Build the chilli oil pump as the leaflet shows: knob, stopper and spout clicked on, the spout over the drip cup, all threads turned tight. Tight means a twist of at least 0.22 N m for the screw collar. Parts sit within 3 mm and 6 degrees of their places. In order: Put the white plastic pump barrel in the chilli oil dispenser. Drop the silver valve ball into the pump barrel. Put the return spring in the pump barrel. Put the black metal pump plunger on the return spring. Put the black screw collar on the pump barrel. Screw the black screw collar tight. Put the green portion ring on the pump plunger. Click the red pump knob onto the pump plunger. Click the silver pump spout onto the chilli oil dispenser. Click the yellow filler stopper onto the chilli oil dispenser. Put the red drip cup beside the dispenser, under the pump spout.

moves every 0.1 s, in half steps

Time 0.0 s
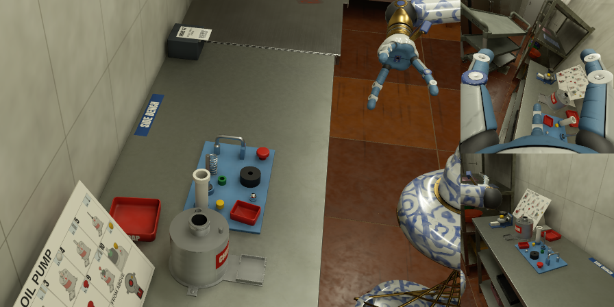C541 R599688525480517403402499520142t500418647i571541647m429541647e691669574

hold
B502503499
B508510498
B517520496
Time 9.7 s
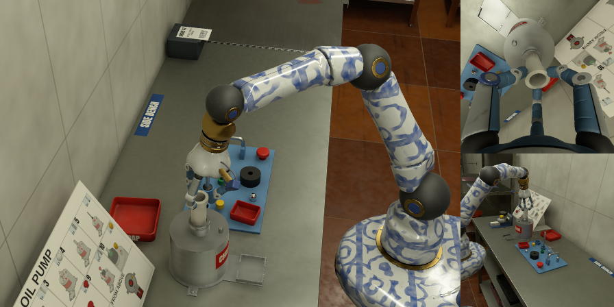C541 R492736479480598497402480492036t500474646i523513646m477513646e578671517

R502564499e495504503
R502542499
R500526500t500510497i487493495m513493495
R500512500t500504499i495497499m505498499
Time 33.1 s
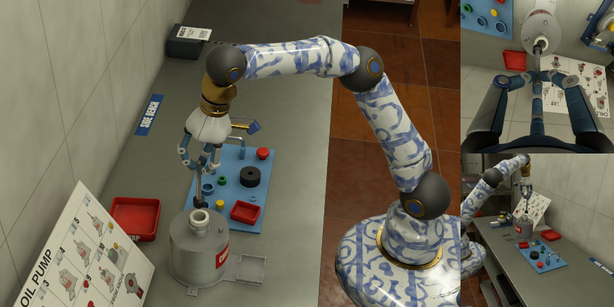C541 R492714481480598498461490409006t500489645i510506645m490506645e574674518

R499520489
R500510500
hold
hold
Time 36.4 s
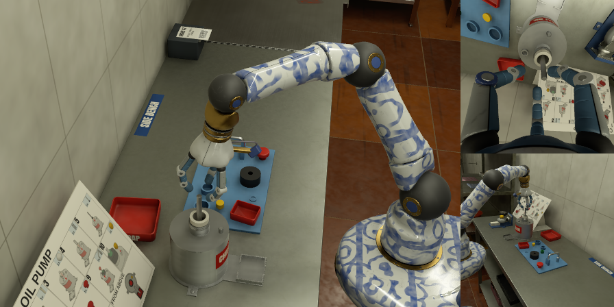C541 R494730485482598497464490407047t500466646i527516646m473516646e578674525

R538508586502484495500t500489500m488507500
R540522594502482495500i507504500
R540532594503482492500
R538538590503482492500t500499500
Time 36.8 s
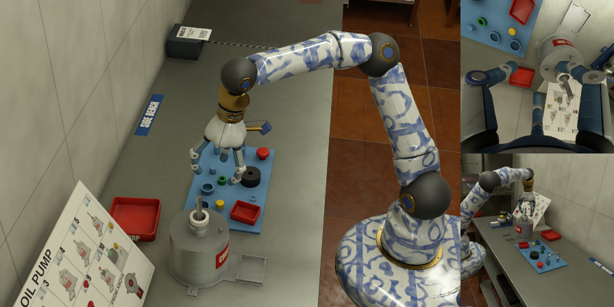C541 R502734504486599496475493403073t500456646i539522647m462522646e588675536

R537542589503482492500
R536546587503484492500
R536550585503484492500
R535554583504482494500
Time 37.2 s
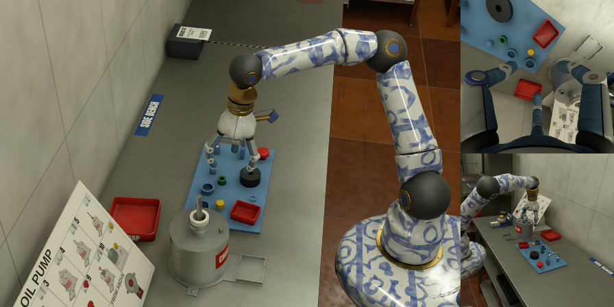C541 R509742520490599496486495401073t500455647i539522647m461523646e595679546

R534558581504482494500
R532562578503482492500
R531564574503482492500
R529568570504484494500
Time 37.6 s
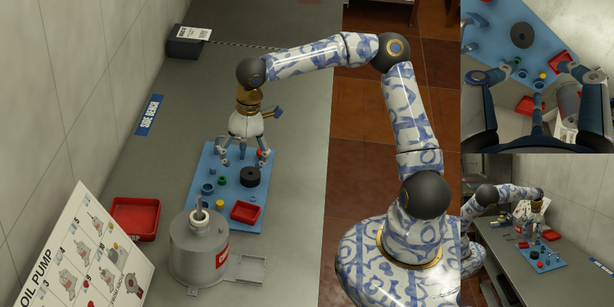C541 R517757539496600497501497400074t500455647i539523647m461523646e600686555

R525568563504484494500
R521562550503488496500
R514554533501494497500
R508538516502498499500
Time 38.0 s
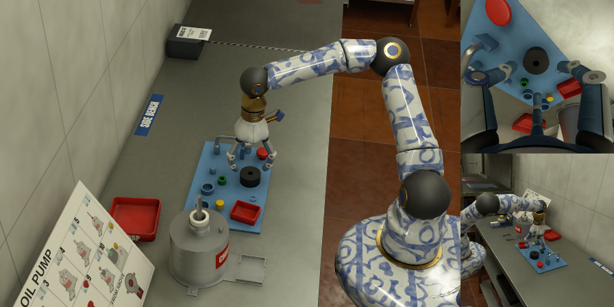C541 R521770550499600498510498401074t500455647i539523647m461523646e602692561

R503522505
R500508500
hold
hold
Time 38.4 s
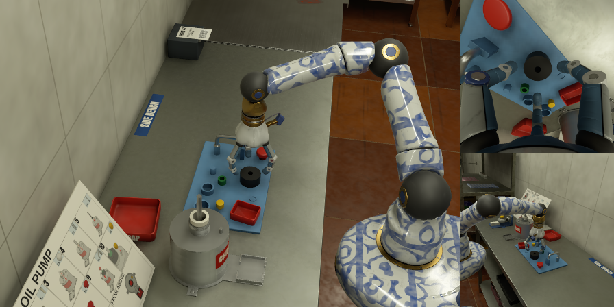C541 R522773551500600499510499401074t500455647i539523647m461523646e602693561

R502512499
R504524500
R503536501502500499500
R501540502t500503500i498499500m502498500
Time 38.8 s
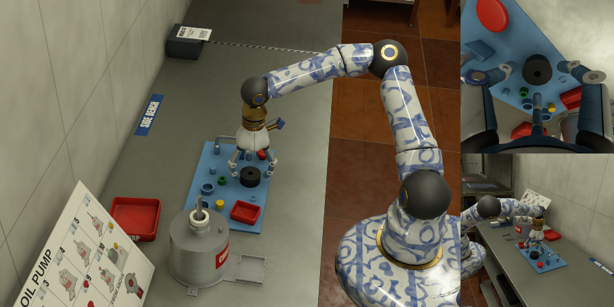C541 R522778551500600499510499400074t500455647i539523647m461523646e601695562

R500534500t500505500i496498500m504497500
R502522499t500505500
R502510499t500505500i496497500m504498500
R500502500t500505500i496497500m504498500
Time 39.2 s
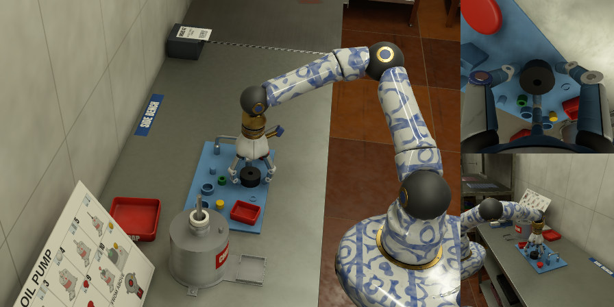C541 R522783551500600500510500401064t500460647i535520647m465520646e600696563

Rt500504500i496497500m504498500
Rt500505500i496498500m504498500
Rt500501500i498500500m501499500
Rt500508498i490494497m510494497
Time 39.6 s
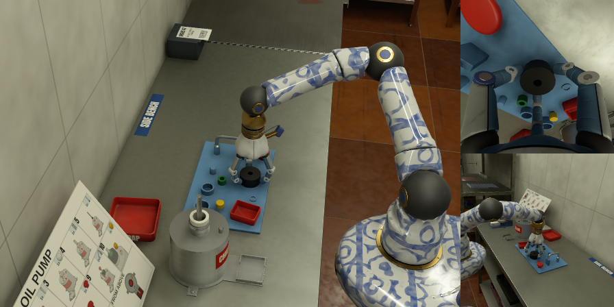C541 R522783551500600500510500401056t500465647i532518647m469518646e600696563

Rt500518494i477487491m522487491
Rt500527489i467481483m533482483
hold
Rt500523490i471483485m530484485
Rt500521492i473484487m527485488
Rt500520493i474485488m525486489
Rt500519493i475485489
Rm524486489
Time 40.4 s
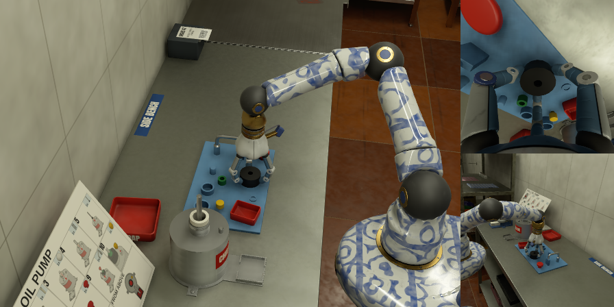C541 R522783551500600500510500401051t500468646i530517646m471517646e600696563

R500496500t500518494i476486490m524487490
R501480497500498500500
R500458491500496500500
R497430475500486500500
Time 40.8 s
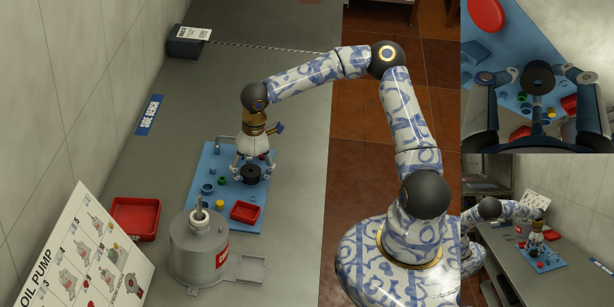C541 R522779550500600500511500401051t500468646i530517646m471517646e601695562

R493412457500474500500t500518494i477487490m523487491
R489406443500464500500
R485408436499462498500t500517494m523488491
R483412431499460498500
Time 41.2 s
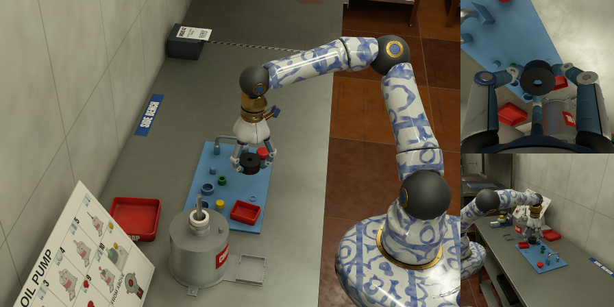C541 R520759539500600500534500406051t500468646i530517646m470517646e600688557

R480414425499460498500
R476418425500460500500
R470422423498460501500
R467426421497462499500
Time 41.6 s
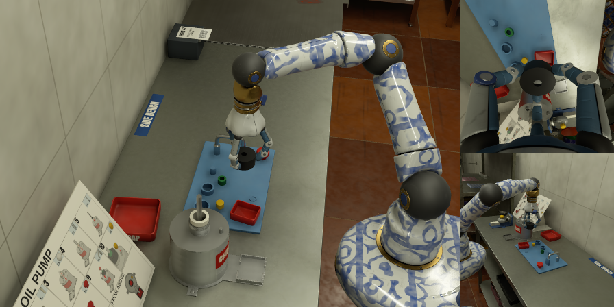C541 R516742523500600500560500420051t500467646i530517646m471517646e593684550

R464428420499462498500
R459432418500460500500
R456438417500460500500
R454444416500462500500
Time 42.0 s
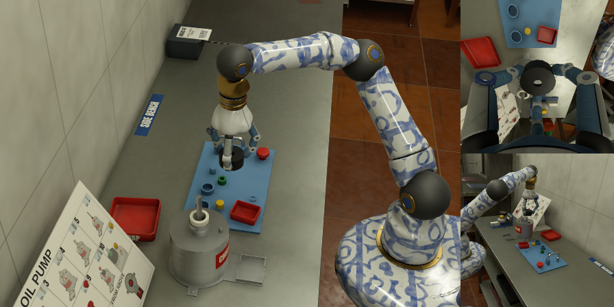C541 R509729508500600500578500438051t500468646i530517646m471517646e580683540

R450450413500462500500
R445462411500462500500
R444478414500462500500
R452504427501470502500
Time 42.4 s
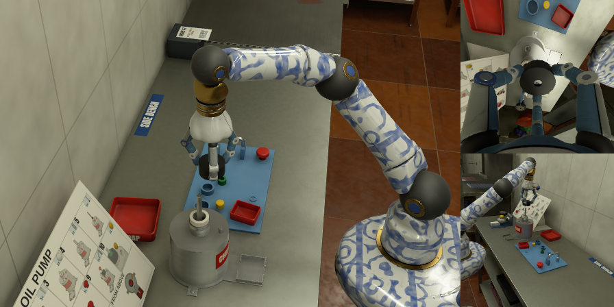C541 R496719487501600500594499466051t500467646i530517646m471517646e563685524

R466528447499480503500
R480550472499488503500
R490560489
R498548496
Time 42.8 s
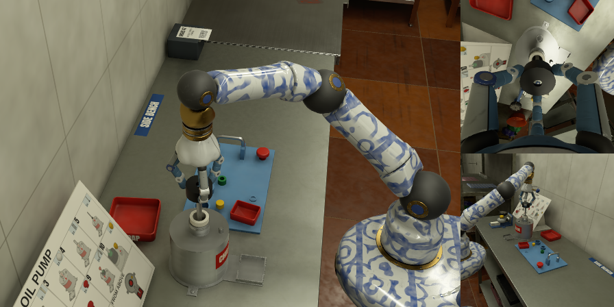C541 R492726479500600500597500476051t500467646i530517646m471517646e558690521

R500528500
R500512500
R501504502
hold
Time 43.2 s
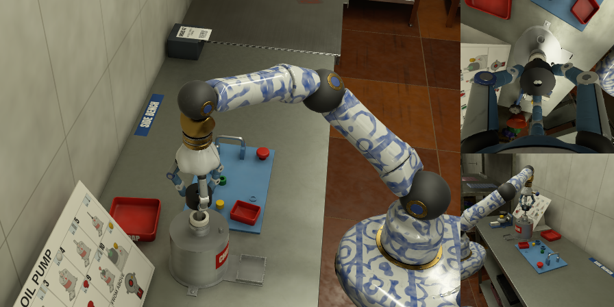C541 R492732479500600500597500476051t500467646i530517646m471517646e558691523

hold
hold
R500502500
R500506500
R500508500
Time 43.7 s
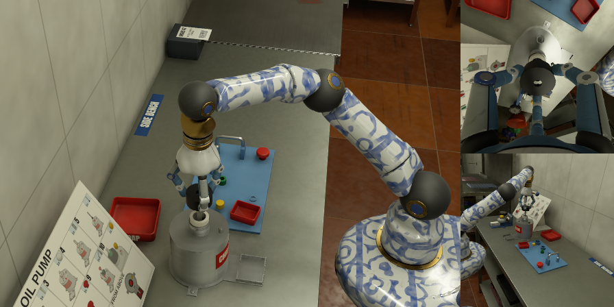C541 R492733479500600500597500476051t500467646i530517646m471517646e558691523

R500508500
R500508500
R500510500
R500508500
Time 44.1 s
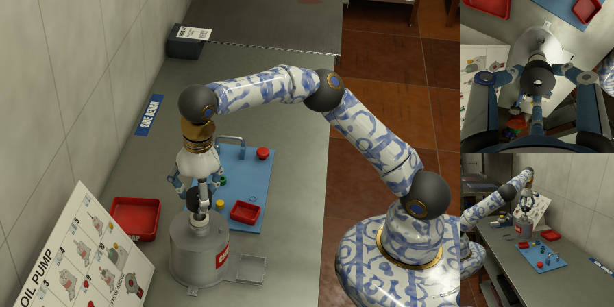C541 R492735479500600500597500476051t500467646i530517646m471517646e558691524

hold
hold
hold
R500514500
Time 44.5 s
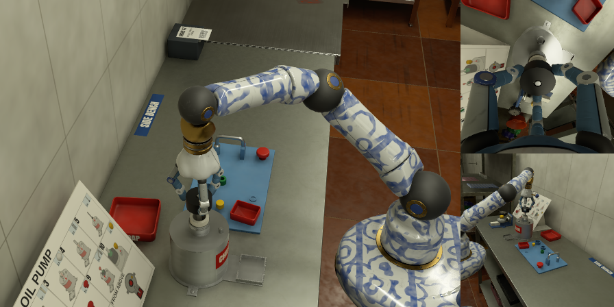C541 R492735479500600500597500476051t500467646i530517646m471517646e558692524

R500530500i478487491m523489491
R500546500499500498500
R500554500
R500544500
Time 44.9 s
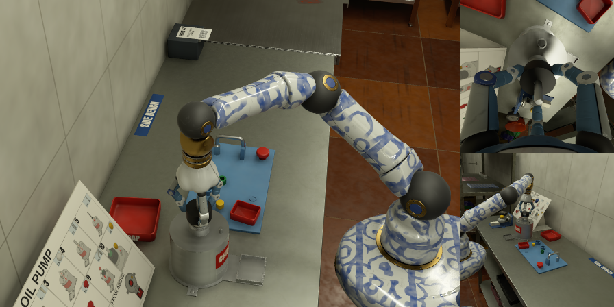C541 R492745479501600500597499476051t500468646i530517646m471517646e557694527

R503528501
R502512499
R500504500
hold
hold
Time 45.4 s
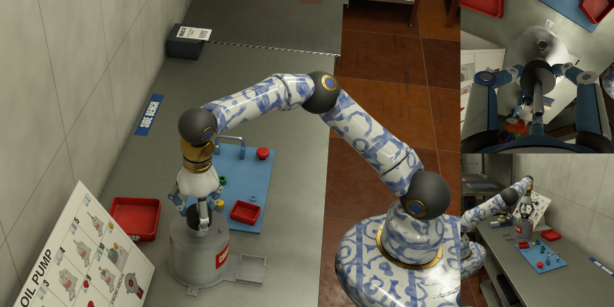C541 R492748479500600500597499475051t500467646i530517646m471517646e557696528

R500500500500530500500t500522492i472484487m528485487
R501500502500564500500t500523491i470483486m529484486
R503500501500590500500i470483485
R503500501500604500500i470484485
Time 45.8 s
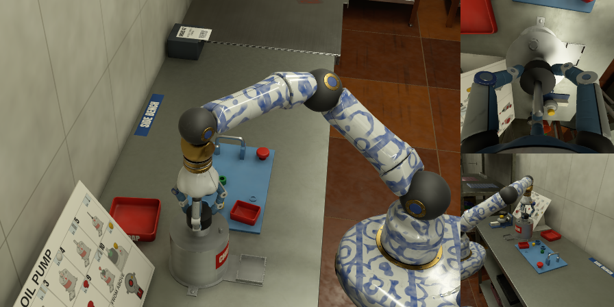C541 R492748479500600499580500440050t500468646i530517646m471517646e558693527

R502500499500608500500
R502500499500610500500t500522491i471484486m529485486
R502500499500610500500
R502500499499610498500
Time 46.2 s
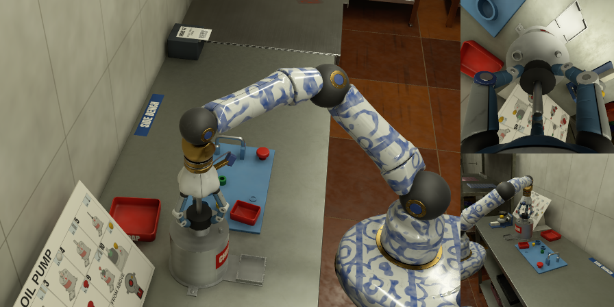C541 R492748479500600500512500401050t500468646i530517646m471517646e561688524

R502500499499610498500e513476476
R502500499500610500500
R502500499500610500500
R501500497500610500500
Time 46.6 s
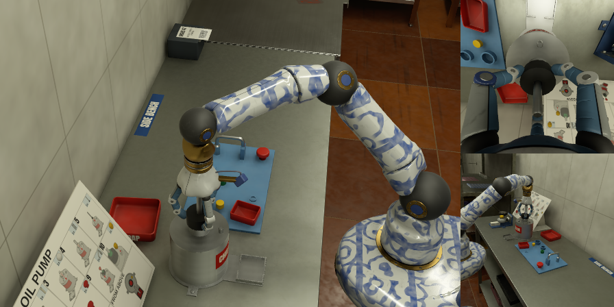C541 R492748479500600499437500423050t500468646i530517646m471517646e564683519

R501500497502610499500e504490489
R501500497500610500500e499498498
R499500498500610500500
R499500498500610500500e500502500
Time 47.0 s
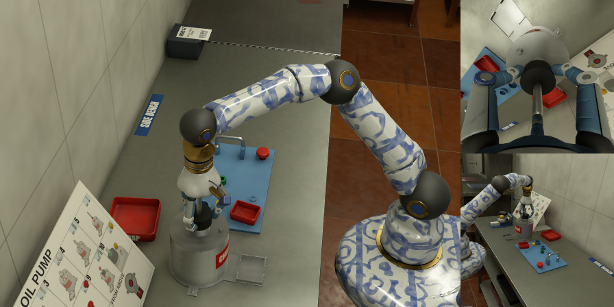C541 R492748479500600499400500493050t500468646i530517646m471517646e564682517

R499500498500610500500
R500500500500610500500e499502503
R499500498502610499500e497504504
R500500500500610500500
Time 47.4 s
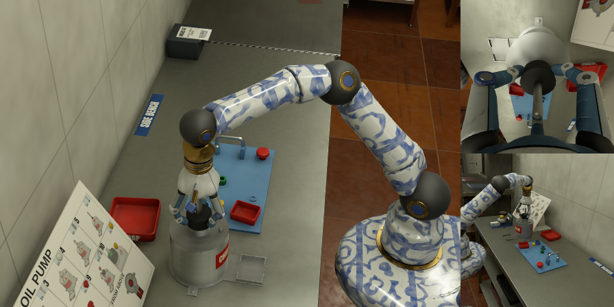C541 R492748479501600500426501567050t500468646i530517646m471517646e564682518

R500500500500610500500e500500500
R500500500500610500500e496506506
R498500501500610500500e497504504
R500500500502608499500t500517494i477488490m522487490e497504504
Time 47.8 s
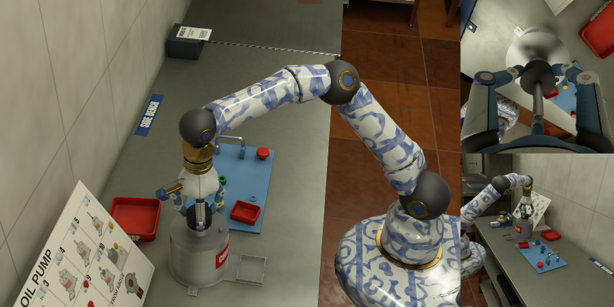C541 R492748479500600499497501600050t500468646i530517646m471517646e564682518

R500500500500596500500t500506499i492496498m508496498
R500500500500578500500t500499500i500500501m500501500
R500500500500546500500t500499500i501500500m499501500
R500500500500518500500t500499500i501501500m498501500
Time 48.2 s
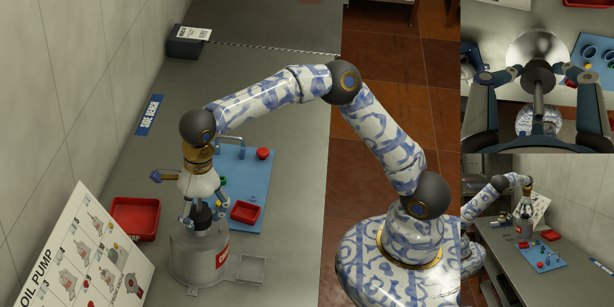C541 R492748479500600499550500586055t500466646i532517647m470519646e564681517

Rt500498500
Rt500496500i503502500m497501500
Ri503503500
Ri502502500
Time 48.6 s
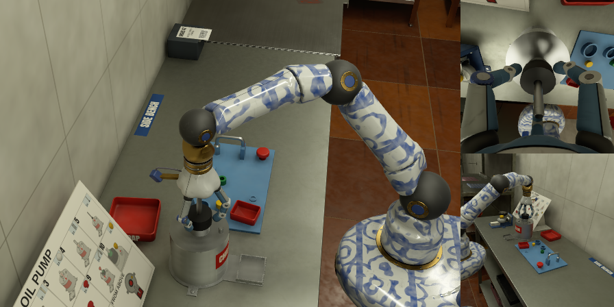C541 R492748479500600499552500585061t500462646i535519647m467520646e565681517

R500500500t500498500
Rm499500500
Rt500498500m499500500
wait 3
R500500500500468500500m499500500
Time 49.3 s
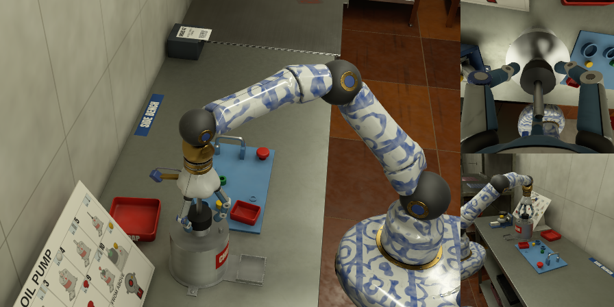C541 R492748479500600499552500586064t500460646i535520647m466520646e565681517

R500500500500434500500
R500500500500410500500
R501500502500396500500
R503500501500390500500
